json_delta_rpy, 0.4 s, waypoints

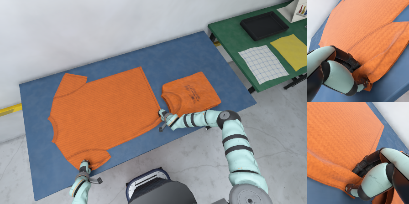R 498 -233 812, 1 0 -100, 100 -1 1, 20, tips 13 23 104, 17 55 104, 4 56 104. L 386 272 812, 1 0 -100, -100 0 -1, 11, tips 14 -32 102, 18 -54 103, 4 -57 104. Base. Camera 234 8 1821, 35 -21 -91, -40 -91 6

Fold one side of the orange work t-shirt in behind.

{"right": {"position": {"x": 0.3, "y": -0.5, "z": -3.6}, "rotation": {"roll": 0.0, "pitch": 0.2, "yaw": 0.0}, "grip": 0.42, "thumb": {"thumb_x": 0.0, "thumb_y": -7.0, "thumb_z": 1.0}, "index": {"index_x": 1.0, "index_y": 7.0, "index_z": 1.0}, "middle": {"middle_x": 0.0, "middle_y": 6.0, "middle_z": 1.2}}, "left": {"position": {"x": 0.0, "y": 0.0, "z": -2.0}, "rotation": {"roll": -0.2, "pitch": 0.5, "yaw": 0.0}, "grip": 0.22, "thumb": {"thumb_x": -1.2, "thumb_y": 6.1, "thumb_z": 1.8}, "index": {"index_x": 0.0, "index_y": -2.0, "index_z": 1.0}, "middle": {"middle_x": 0.0, "middle_y": 0.3, "middle_z": 0.6}}, "base": {"forward": -0.5, "left": 0.8, "turn_left": -0.1}}
